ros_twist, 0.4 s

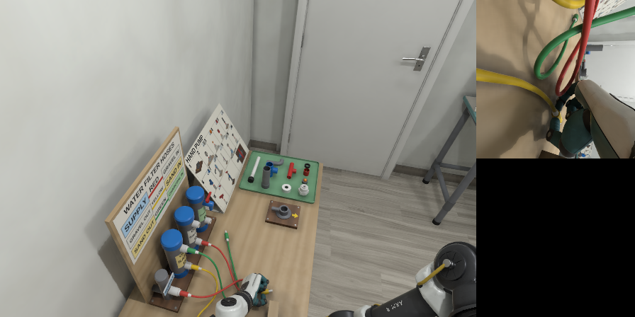R 392 -291 2, -68 -21 -70, 29 -96 1, 2, tips 18 35 105, 20 61 108, 7 45 63, -10 42 57, -22 41 51. Base. Camera 402 152 1001, 13 -73 -67, -98 -17 -1

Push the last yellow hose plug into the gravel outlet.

twist: {linear: {x: 0.012, y: -0.027, z: 0.073}, angular: {x: 0.07, y: -0.04, z: 0.08}}
gripper: {position: 0.000}
thumb: {thumb_x: -0.001, thumb_y: 0.000, thumb_z: 0.003}
index: {index_x: 0.000, index_y: 0.000, index_z: 0.000}
middle: {middle_x: 0.000, middle_y: 0.000, middle_z: 0.000}
ring: {ring_x: 0.001, ring_y: 0.002, ring_z: -0.002}
little: {little_x: -0.001, little_y: 0.003, little_z: 0.000}
cmd_vel: {linear: {x: 0.000, y: 0.000}, angular: {z: 0.000}}
